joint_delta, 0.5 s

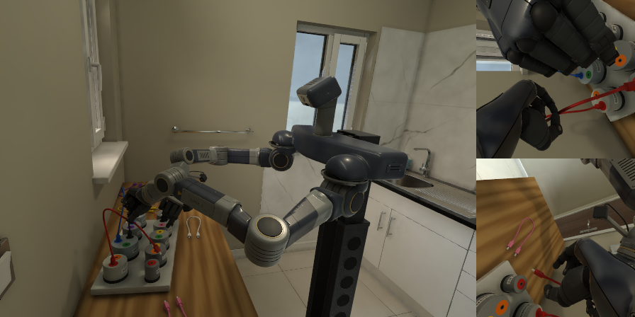R joints 30 85 -78 79 103 -57 -65, 572 -12 1055, 42 13 -90, -17 98 6, 19, tips 15 23 124, 15 70 125, 7 43 74, -10 40 66, -21 39 59. L joints 20 83 -72 64 78 -50 -59, 695 18 1081, 65 5 -75, -8 100 -1, 0, tips 17 -43 107, 18 -56 109, 6 -45 63, -10 -43 56, -22 -42 51. Torso joints 599. Base. Camera 574 827 1504, -26 -93 -26, -97 25 6

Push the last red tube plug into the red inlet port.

R483507504472527470492499t500500500i499500500m500500500l500500500 L495507495500488495530500t506475477i506526479m500500500r500500500l500500500 B500500500
